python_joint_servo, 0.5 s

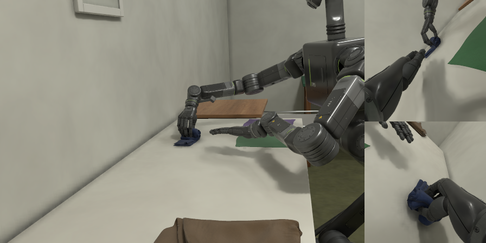R joints 60 51 -55 63 115 -66 -74, 564 -311 807, 8 20 -98, 36 91 21, 17, tips 16 30 124, 21 62 125, 4 63 125, -13 60 122, -28 60 110. L joints 52 29 -86 118 -7 -52 60, 420 -65 796, 41 -26 -87, -61 64 -48, 30, tips 55 -104 74, 26 -144 97, 4 -153 102, -18 -145 97, -40 -123 85. Torso joints 244. Base. Camera 670 1323 1227, -4 -98 -21, -100 6 -7
right.servo_j([1.043, 0.882, -0.952, 1.103, 2.000, -1.157, -1.286])
right.gripper.move(0.017)
right.move_thumb(0.016, 0.030, 0.124)
right.move_index(0.021, 0.062, 0.125)
right.move_middle(0.004, 0.063, 0.125)
right.move_ring(-0.013, 0.060, 0.122)
right.move_little(-0.028, 0.060, 0.110)
left.servo_j([0.913, 0.510, -1.499, 2.058, -0.129, -0.902, 1.049])
left.gripper.move(0.030)
left.move_thumb(0.055, -0.104, 0.074)
left.move_index(0.026, -0.144, 0.097)
left.move_middle(0.004, -0.153, 0.102)
left.move_ring(-0.018, -0.145, 0.097)
left.move_little(-0.040, -0.123, 0.085)
torso.move(0.244)
base.move(0.000, 0.000, 0.000)

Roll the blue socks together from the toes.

right.servo_j([1.043, 0.879, -0.954, 1.106, 1.997, -1.153, -1.281])
right.gripper.move(0.004)
right.move_thumb(0.015, 0.034, 0.123)
right.move_index(0.021, 0.058, 0.124)
right.move_middle(0.004, 0.061, 0.124)
right.move_ring(-0.012, 0.057, 0.122)
right.move_little(-0.028, 0.059, 0.110)
left.move_index(0.026, -0.144, 0.096)
left.move_middle(0.004, -0.154, 0.102)
left.move_little(-0.039, -0.123, 0.085)
